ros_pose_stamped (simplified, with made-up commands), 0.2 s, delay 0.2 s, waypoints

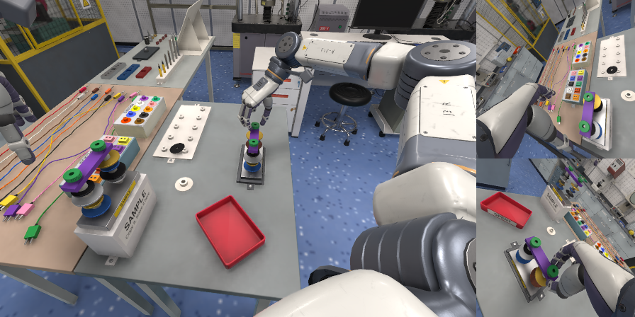R 541 -420 138, -1 0 -100, 21 98 -1, 30, tips 15 24 124, 23 70 125, 6 69 125, -10 40 66, -21 40 59. L 524 63 328, 0 0 -100, -100 0 0, 96, tips 15 12 123, 21 -106 124, 4 -106 125, -13 -107 122, -28 -104 102. Base. Head -36 45. Camera 116 -48 538, 58 -42 -70, -58 -81 0
right_pose: {position: {x: 0.5409, y: -0.4204, z: 0.1380}, orientation: {x: -0.107, y: -0.994, z: 0.002, w: 0.003}}
right_gripper: {position: 0.0299}
right_thumb: {thumb_x: 0.0151, thumb_y: 0.0244, thumb_z: 0.1242}
right_index: {index_x: 0.0233, index_y: 0.0695, index_z: 0.1251}
right_middle: {middle_x: 0.0060, middle_y: 0.0690, middle_z: 0.1255}
right_ring: {ring_x: -0.0098, ring_y: 0.0401, ring_z: 0.0661}
right_little: {little_x: -0.0212, little_y: 0.0396, little_z: 0.0590}
left_pose: {position: {x: 0.5236, y: 0.0629, z: 0.3283}, orientation: {x: 0.707, y: -0.707, z: 0.000, w: 0.000}}
left_gripper: {position: 0.0960}
left_thumb: {thumb_x: 0.0151, thumb_y: 0.0120, thumb_z: 0.1231}
left_index: {index_x: 0.0211, index_y: -0.1057, index_z: 0.1242}
left_middle: {middle_x: 0.0040, middle_y: -0.1062, middle_z: 0.1253}
left_ring: {ring_x: -0.0125, ring_y: -0.1069, ring_z: 0.1216}
left_little: {little_x: -0.0281, little_y: -0.1044, little_z: 0.1022}
base: {forward: 0.0000, left: 0.0000, turn_left: 0.000}
head: {pan: -0.622, tilt: 0.777}

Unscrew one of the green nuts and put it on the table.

right_pose: {position: {x: 0.5406, y: -0.4182, z: 0.1377}, orientation: {x: -0.163, y: -0.987, z: -0.003, w: -0.001}}
right_gripper: {position: 0.0290}
right_thumb: {thumb_x: 0.0142, thumb_y: 0.0248, thumb_z: 0.1243}
right_middle: {middle_x: 0.0059, middle_y: 0.0684, middle_z: 0.1253}
right_ring: {ring_x: -0.0098, ring_y: 0.0401, ring_z: 0.0659}
right_little: {little_x: -0.0219, little_y: 0.0397, little_z: 0.0585}
left_pose: {position: {x: 0.5238, y: 0.0632, z: 0.3282}, orientation: {x: 0.707, y: -0.707, z: 0.000, w: 0.000}}
base: {forward: -0.0001, left: 0.0000, turn_left: 0.000}
head: {pan: -0.616, tilt: 0.777}
